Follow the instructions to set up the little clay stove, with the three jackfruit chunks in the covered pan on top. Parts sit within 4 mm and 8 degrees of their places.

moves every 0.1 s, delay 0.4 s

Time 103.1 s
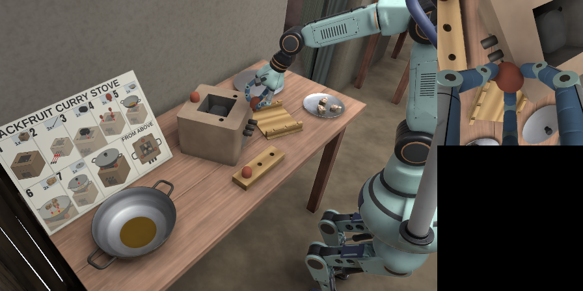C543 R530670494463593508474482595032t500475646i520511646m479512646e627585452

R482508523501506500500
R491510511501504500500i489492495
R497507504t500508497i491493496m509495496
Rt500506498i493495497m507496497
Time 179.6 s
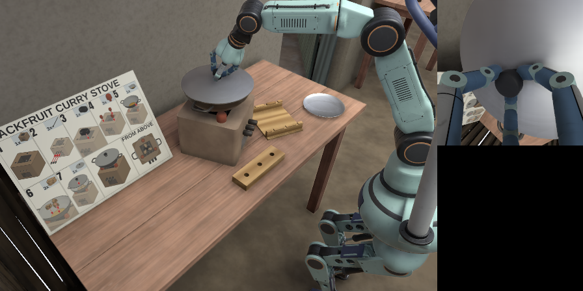C543 R498651501463588529561546436024t500480646i516509645m482512646e605595457

hold
Rt501516492i488493494
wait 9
R500499500500500501500t501513494i490495496m514488492
Rt500505498i496498499m505495498
R501498500t500499500i501500500m499500500
Rt500497500i503501500m498501500
R500498500t500496500i504502500m496502500
R500497500t500492500i509505500m493503500
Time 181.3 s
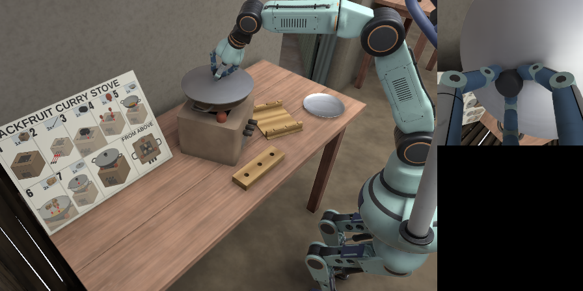C543 R498651501463588529561547436024t500480646i516509645m482512646e605595457

Ri509505500m493503499
Rm495502499
Rt500499500i503502501m499500500
hold
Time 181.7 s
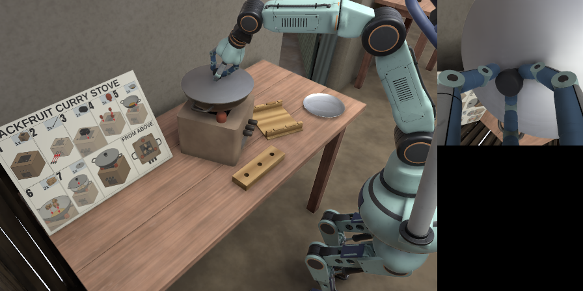C543 R498651501463588529561547436033t500476646i520511646m478514647e605595457

R500499500i499499500
R501490499
R503481497t500497500i502501500m498501500
R509479493502500502500
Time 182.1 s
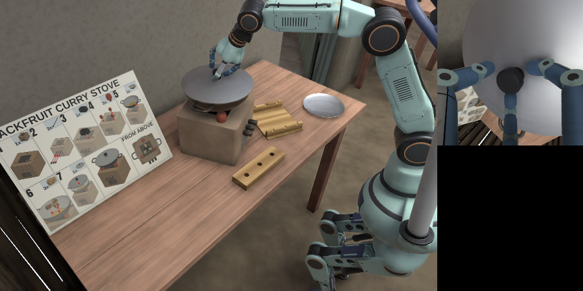C543 R499650501462588529561547436046t500470646i527516646m473516646e605595457

R516481488504500505500
R525479482506500508500
R531475476508500510500
R534474474508500511500
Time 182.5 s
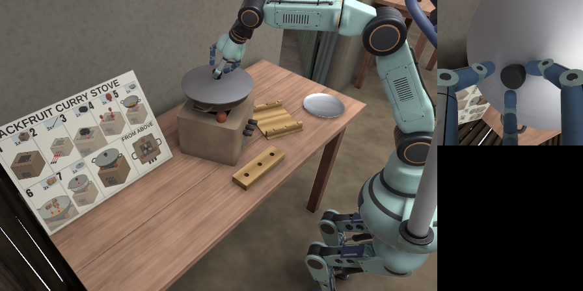C543 R500645500462588529561547436046t500469646i527515646m473516646e608593455

R533477475508500510500
R525484481506500507500
R516490487504500505500
R507496494
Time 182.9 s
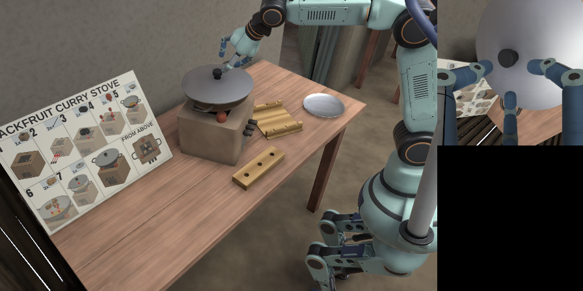C543 R509636493453580536555559441050t500467646i528516647m472517646e623586450

R503499498
hold
hold
hold
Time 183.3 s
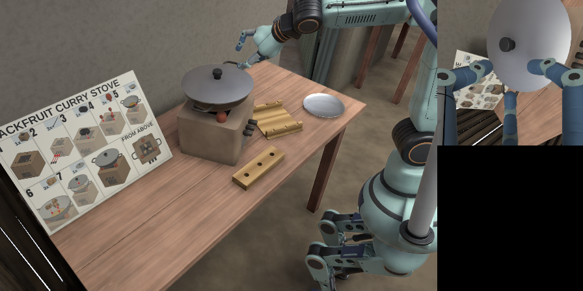C543 R520628484443569544546572448050t500467646i528516647m472517646e643581447

hold
hold
hold
hold
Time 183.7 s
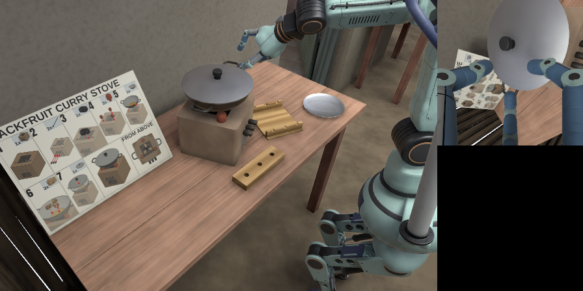C543 R520628484443569544546571448050t500467646i528516647m472517646e643581447

hold
hold
hold
hold
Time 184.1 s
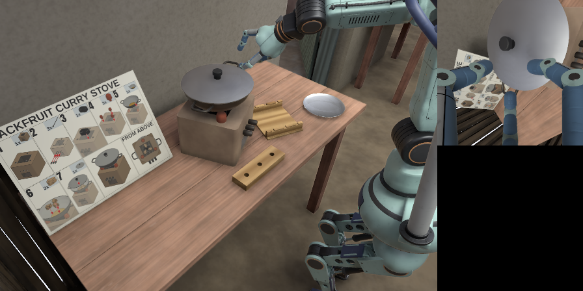C543 R520628484443569544547571448050t500467646i528516647m472517646e643581447

done
